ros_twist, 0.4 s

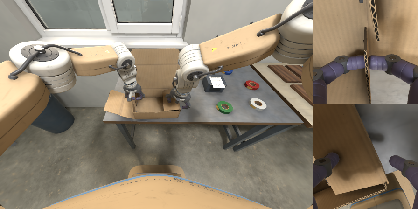R 454 -110 87, 29 -4 -96, -44 -89 -10, 67, tips 0 -44 146, 0 40 146. L 524 125 45, 17 -1 -99, 1 100 -1, 0, tips 0 9 128, 0 -6 131. Base. Head 0 52. Camera 103 0 537, 61 0 -79, 0 -100 0

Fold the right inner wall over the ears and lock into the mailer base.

right_twist: {linear: {x: 0.029, y: 0.012, z: -0.030}, angular: {x: 0.21, y: -0.32, z: 0.50}}
right_gripper: {position: 0.011}
right_thumb: {thumb_x: 0.000, thumb_y: 0.057, thumb_z: -0.013}
right_index: {index_x: 0.000, index_y: -0.069, index_z: -0.031}
left_twist: {linear: {x: 0.000, y: 0.000, z: 0.000}, angular: {x: 0.00, y: 0.00, z: 0.00}}
left_gripper: {position: 0.000}
left_thumb: {thumb_x: 0.000, thumb_y: 0.000, thumb_z: 0.000}
left_index: {index_x: 0.000, index_y: 0.000, index_z: 0.000}
cmd_vel: {linear: {x: 0.000, y: 0.000}, angular: {z: 0.000}}
head: {pan: 0.00, tilt: 0.00}
